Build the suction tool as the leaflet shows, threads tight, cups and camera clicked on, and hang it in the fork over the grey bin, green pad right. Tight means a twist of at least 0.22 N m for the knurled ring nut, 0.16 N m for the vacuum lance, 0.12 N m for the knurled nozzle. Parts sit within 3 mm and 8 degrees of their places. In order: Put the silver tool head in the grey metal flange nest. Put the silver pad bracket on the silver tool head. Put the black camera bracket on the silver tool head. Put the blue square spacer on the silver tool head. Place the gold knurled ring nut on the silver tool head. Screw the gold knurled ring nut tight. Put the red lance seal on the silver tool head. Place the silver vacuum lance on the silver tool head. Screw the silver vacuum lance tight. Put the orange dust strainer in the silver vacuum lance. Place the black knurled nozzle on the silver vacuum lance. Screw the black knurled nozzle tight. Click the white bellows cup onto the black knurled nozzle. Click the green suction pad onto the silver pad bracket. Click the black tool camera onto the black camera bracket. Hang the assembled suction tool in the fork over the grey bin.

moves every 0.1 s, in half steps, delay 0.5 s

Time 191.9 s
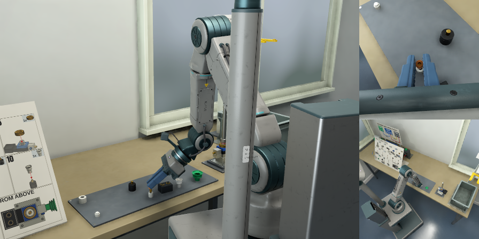C517 R478640529428568490487500599012e526517507

R574434559499538487500
R574438559498538489500
R574440559500538492500
R574444559500538492500
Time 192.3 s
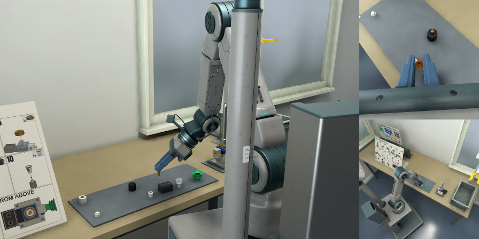C517 R488626537432573500502503600012e536507494

R576446562501540494500
R576448560503540497500
R576448560505540497500
R574448561504538499500
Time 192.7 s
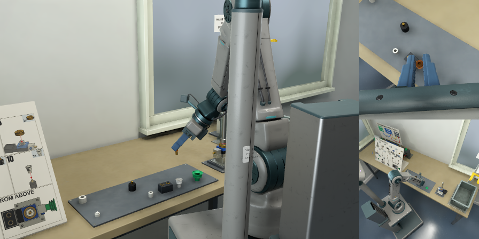C517 R502613548439578516528503596012e545501482

R573450563504540501500
R573452563506540501500
R573454563507538504500
R573456563509538504500
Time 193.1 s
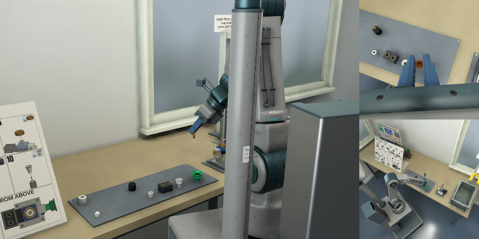C517 R518602560448579532553500585012e551499474

R572456567511538507500
R570458566510536509500
R563464563510534509500
R553472560510530509500
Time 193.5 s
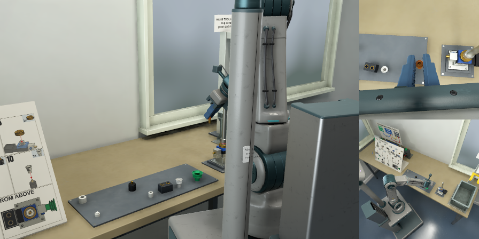C517 R532593573458577548574498568012e553498472

R534484547509520506500
R517496531505510503500
R504500515
hold
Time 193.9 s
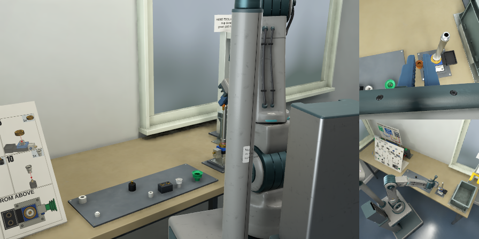C517 R546584586468572562588499547012e554499474

hold
R500500500
hold
R499500504
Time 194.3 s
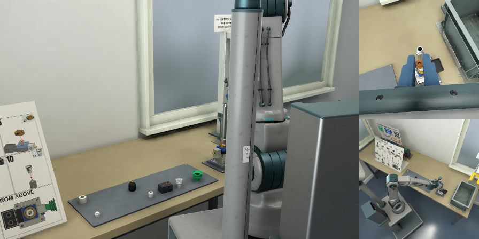C517 R551583593472568567592500539012e553499478

R495500511
R490500524
R485502537
R484504539500502500500
R486506532e481510528
R492504517
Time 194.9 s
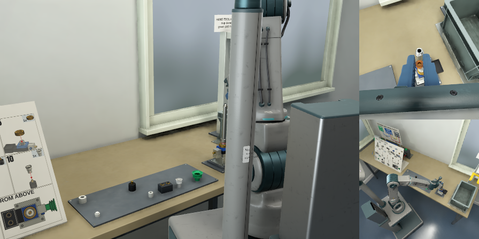C517 R550582594472568568592500539012e552500479

R497506505
R502510500
R502516500
R500520500
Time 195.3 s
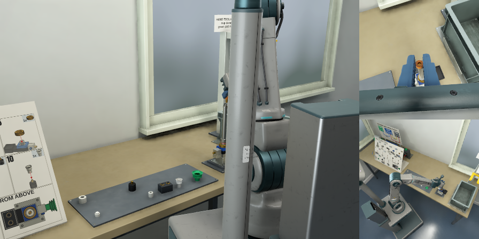C517 R547583601472568568593500538012e549502485

R500520500
R500514500
R500508500
hold
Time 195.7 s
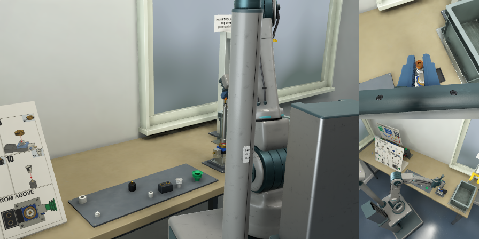C517 R547585602472568568593500538012e548502486

hold
hold
R500500500500500500514
hold
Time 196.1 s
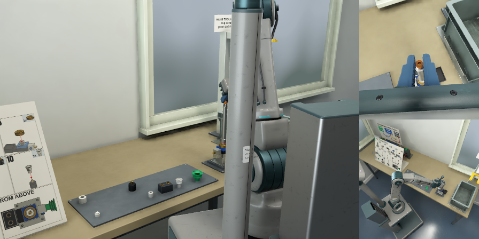C517 R547588602472568568593500538012e548503488

R500500500
hold
hold
hold
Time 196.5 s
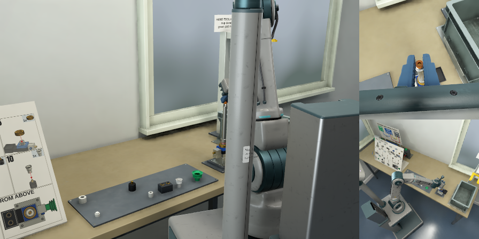C517 R547588602472568568593500538014e548503488

R501490496
R502482490499498498500
R493480480500488490500
R478490472502476476500
R458506463504460458500
R443518455505446446500
R432528451504436439500
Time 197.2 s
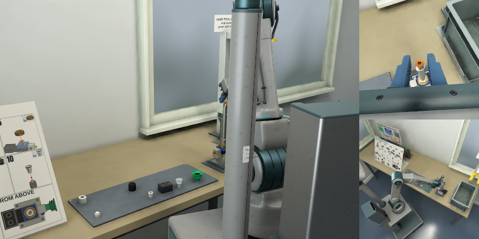C517 R547587601472568568592500538026e548502487

R429532452505430437500
R427538453504426439500
R427540453503426443515
R427540453501424445500
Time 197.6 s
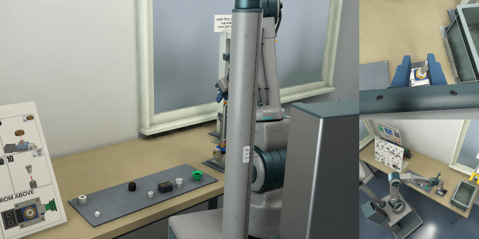C517 R540587594474573563577477559026e548501481

R427540453501424447500
R427542453500422449500
R427544453498420450500
R428542456497418454500
